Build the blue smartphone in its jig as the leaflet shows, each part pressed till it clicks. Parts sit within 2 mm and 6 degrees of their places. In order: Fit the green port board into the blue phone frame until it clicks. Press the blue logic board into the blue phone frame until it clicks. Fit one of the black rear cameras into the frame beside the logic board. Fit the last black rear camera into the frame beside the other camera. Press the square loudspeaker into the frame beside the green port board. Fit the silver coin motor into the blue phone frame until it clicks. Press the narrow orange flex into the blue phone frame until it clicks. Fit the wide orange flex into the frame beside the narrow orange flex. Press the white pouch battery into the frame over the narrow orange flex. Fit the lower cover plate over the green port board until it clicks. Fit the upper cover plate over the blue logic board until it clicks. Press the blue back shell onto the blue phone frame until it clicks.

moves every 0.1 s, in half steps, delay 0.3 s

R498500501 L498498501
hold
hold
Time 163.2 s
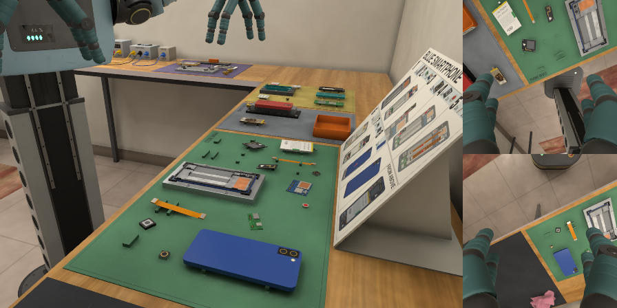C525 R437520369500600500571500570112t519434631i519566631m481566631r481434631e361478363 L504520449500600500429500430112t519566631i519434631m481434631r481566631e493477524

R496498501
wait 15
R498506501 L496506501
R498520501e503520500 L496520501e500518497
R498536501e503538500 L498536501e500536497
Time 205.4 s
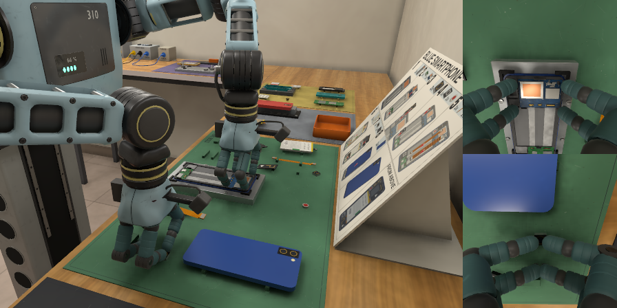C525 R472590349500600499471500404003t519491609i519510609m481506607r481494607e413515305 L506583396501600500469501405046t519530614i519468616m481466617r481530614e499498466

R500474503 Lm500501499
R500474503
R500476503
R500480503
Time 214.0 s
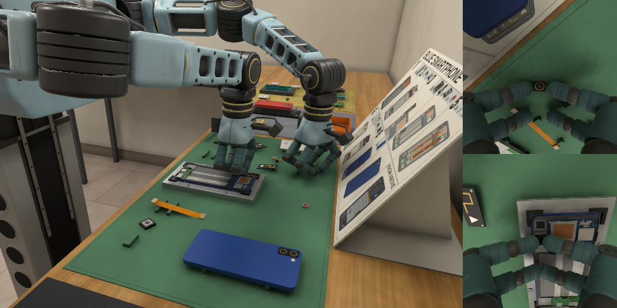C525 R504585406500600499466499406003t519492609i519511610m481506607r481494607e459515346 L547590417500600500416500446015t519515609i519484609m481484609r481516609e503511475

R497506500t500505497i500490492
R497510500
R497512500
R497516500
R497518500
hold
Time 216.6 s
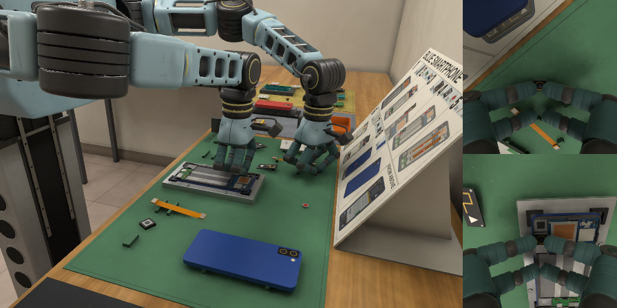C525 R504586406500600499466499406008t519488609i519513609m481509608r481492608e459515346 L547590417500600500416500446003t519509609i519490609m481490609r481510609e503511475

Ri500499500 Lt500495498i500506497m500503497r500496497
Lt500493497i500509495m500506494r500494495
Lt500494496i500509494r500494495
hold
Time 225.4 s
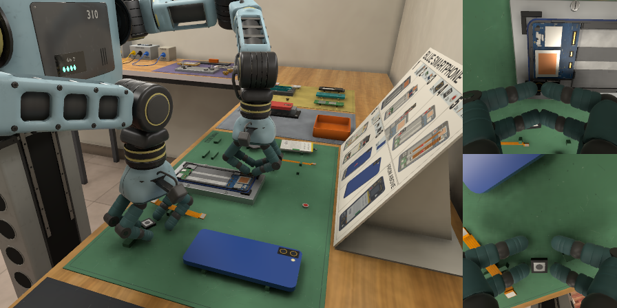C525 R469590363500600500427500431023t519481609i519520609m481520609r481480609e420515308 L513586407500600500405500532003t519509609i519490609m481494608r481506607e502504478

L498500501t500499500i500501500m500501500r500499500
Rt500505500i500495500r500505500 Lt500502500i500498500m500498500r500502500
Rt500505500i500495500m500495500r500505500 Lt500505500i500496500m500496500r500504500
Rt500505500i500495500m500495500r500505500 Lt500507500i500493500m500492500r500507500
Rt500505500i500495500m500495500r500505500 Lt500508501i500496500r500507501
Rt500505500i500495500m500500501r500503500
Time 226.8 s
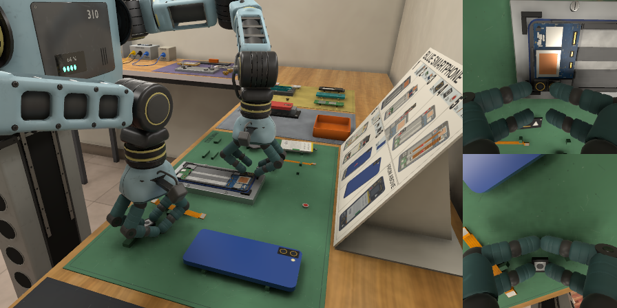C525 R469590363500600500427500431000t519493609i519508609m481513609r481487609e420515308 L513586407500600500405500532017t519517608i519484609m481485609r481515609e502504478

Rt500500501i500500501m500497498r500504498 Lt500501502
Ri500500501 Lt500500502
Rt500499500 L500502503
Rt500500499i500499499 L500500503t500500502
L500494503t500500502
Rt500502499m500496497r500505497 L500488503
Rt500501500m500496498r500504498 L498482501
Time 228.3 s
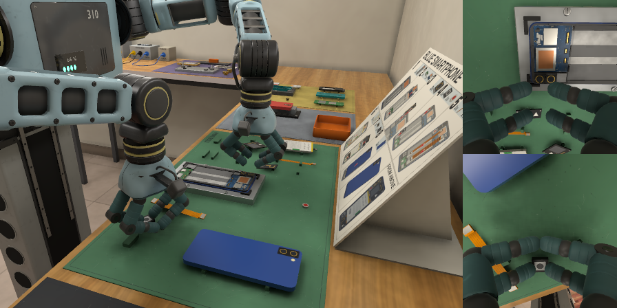C525 R469588363500600500427500431000t519493608i519507608m481513609r481487609e420514308 L513581407500600501405500532015t519516609i519484609m481484609r481515609e502502479

R498482501
R498490501
hold
hold
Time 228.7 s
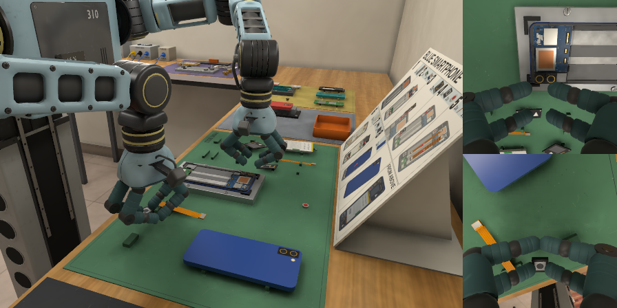C525 R469583363500600500428500431000t519493608i519507608m481513609r481487609e419513307 L513581407500600501405500532015t519516609i519484609m481484609r481515609e502502479

R501490512500494500500 L506492508500480500500
R505480524500488500500 L516486515500458500500t500498499i500503498m500503499r500497499
R514470549500480500500 L535482526499432498500t500500501i500501499m500500501r500499500
R522468573500474500500e570480533 L550486537499416498500t500498499i500504498m500503498r500497498e498488521
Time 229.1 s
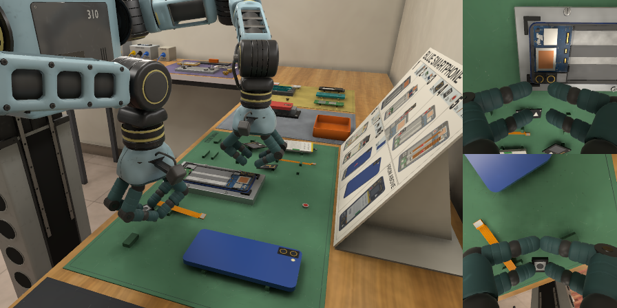C525 R469583363500600500428500431000t519493608i519507608m481513609r481487609e419512307 L513580407500600501405500532015t519516609i519484609m481484609r481515609e502502479

R532470599500472500500e593480550 L570492550500408500500t500500501i500500501m500500501r500500501
R537476620500470500500e606484568 L583496560500404500500t500499500i500500501
R541486632502470499500e610492587 L588506564500404500500r500501501
R541496634502470499500 L587514562499404498500
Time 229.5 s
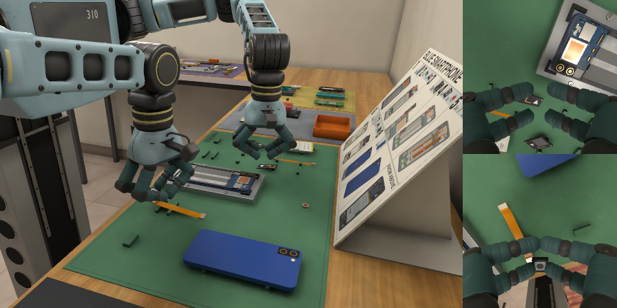C525 R472578372500600500437500422000t519493608i519507608m481513609r481487609e426510310 L520578411500600500401500490012t519514609i519486608m481486608r481513608e502500482

R536506625502472499500 L576522555499404498500
R534514612502472499500 L561524544500406497500
R526522588502474499500 L540524530502418499500
R518526564502478499500 L523520518502434499500
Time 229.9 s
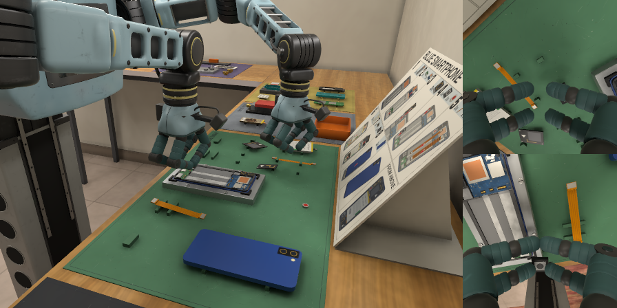C525 R479576392500600499451499413000t519493608i519507608m481513609r481487609e445508325 L534579421499600500419500441012t519514609i519486609m481486609r481514609e502501487

R509528536 L510514507502460499500
R502526513 L501506502500480497500
R498520501
R497514500 L497498500499500498500
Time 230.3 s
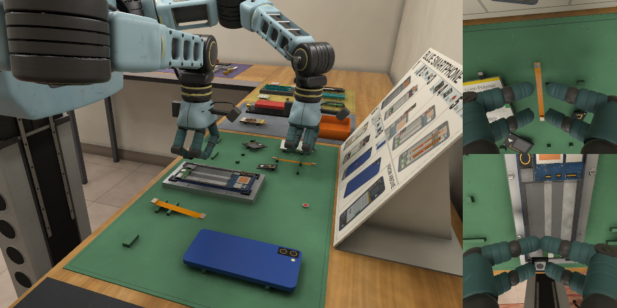C525 R485580410499600499466499406000t519493608i519507608m481513609r481487609e456511340 L543584428499600500463500407012t519514609i519486609m481486609r481514609e502504488

R497508500
hold
hold
hold
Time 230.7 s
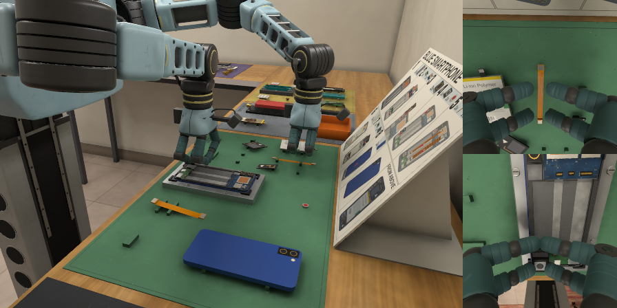C525 R485583411500600500467500406000t519493608i519507608m481513609r481487609e457513342 L544584428500600500468500405012t519514609i519486609m481486609r481514609e502504488

hold
hold
R498500497 L496498498
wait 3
R497498500
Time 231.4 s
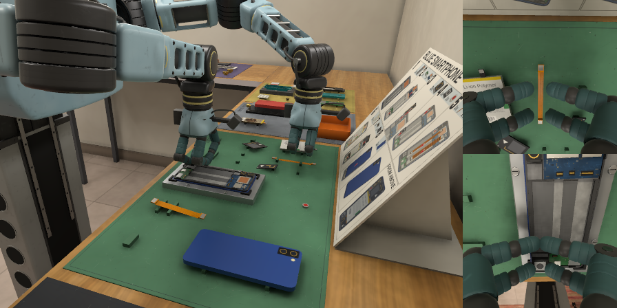C525 R485583411500600500467500406000t519493608i519507608m481513609r481487609e457513341 L544584428500600500468500405012t519514609i519486609m481486609r481514609e502504488

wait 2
R496502501502500499500
R497506502
R497508502
R498508501502500499500
hold
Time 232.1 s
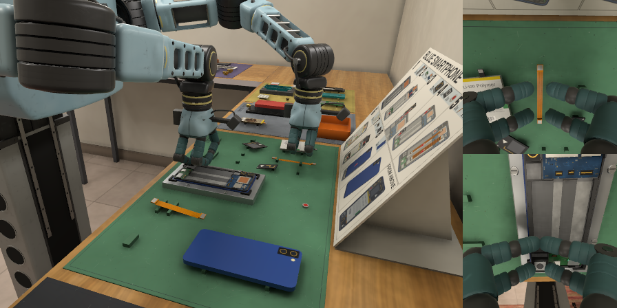C525 R484584411500600500467500406000t519493608i519507608m481513609r481487609e457513341 L544584428500600500468500405012t519514609i519486609m481486609r481514609e502504488

R499504498
hold
R497500500
hold
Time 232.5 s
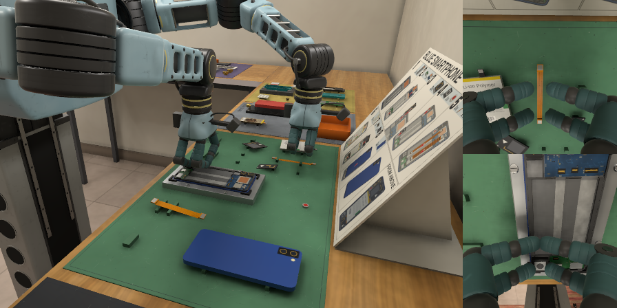C525 R484585411501600501467501406000t519493608i519507608m481513609r481487609e457514341 L544584428500600500468500405012t519514609i519486609m481486609r481514609e502504488

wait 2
Rt500499499i500501499m500497498r500503498
Rt500495500i500505500m500501499r500499499
Rt500489501i500510501m500505500r500495500
Rt500489501i500511501m500506500r500494500
hold
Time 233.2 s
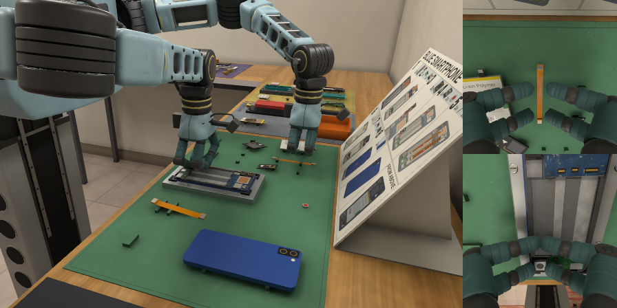C525 R484585411501600501467501406000t519493608i519508608m481513609r481487609e457514341 L544584428500600500468500405012t519514609i519486609m481486609r481514609e502504488

Rr500497500
hold
hold
R497496500
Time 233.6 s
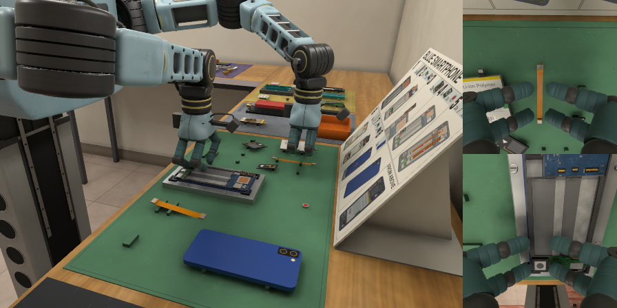C525 R484585411501600501467501406019t519482609i519518609m481518609r481482609e457514341 L544584428500600500468500405012t519514609i519486609m481486609r481514609e502504488

R497494500
R499490498
R499488498
hold
R497494500
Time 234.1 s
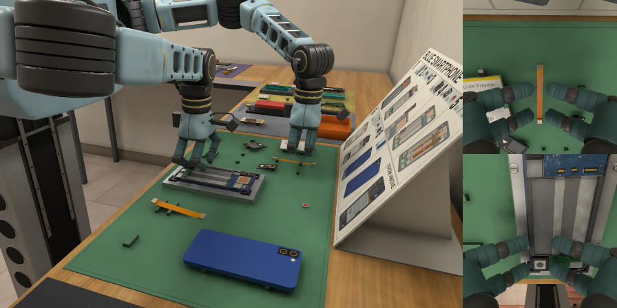C525 R484585411501600501467501406022t519481609i519519609m481519609r481481609e457514341 L544584428500600500468500405012t519514609i519486609m481486609r481514609e502504488

hold
hold
hold
R497498500t500505500i500495500m500495500r500505500
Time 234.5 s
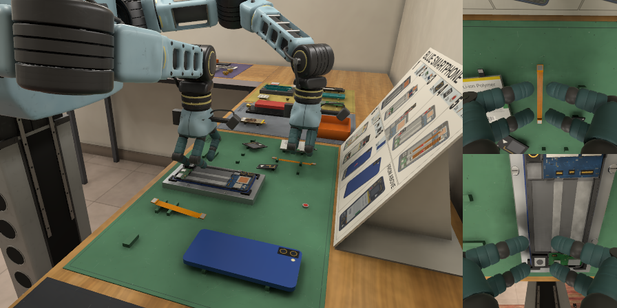C525 R484583411501600501467501406022t519481609i519519609m481519609r481481609e457513341 L544584428500600500468500405012t519514609i519486609m481486609r481514609e502504488

hold
Rt500505500i500495500m500495500r500505500
R497502500498498501500t500505500i500495500m500495500r500505500
Rt500504500i500495500m500495500r500505500
R498504501t500501499i500498499m500497498r500503498
Rt500501500i500498500m500498500r500502500
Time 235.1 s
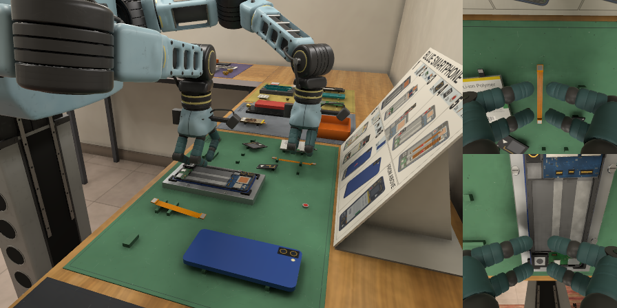C525 R484583411501600501467501406013t519486609i519515609m481515609r481485609e457513341 L544584428500600500468500405012t519514609i519486609m481486609r481514609e502504488

Rt500502499i500497498m500497498r500503498
R497504500t500500501i500500501m500500501r500500501
R497508500t500502499i500497499m500497499r500503499
R497512500t500500501i500500501m500500501r500499501
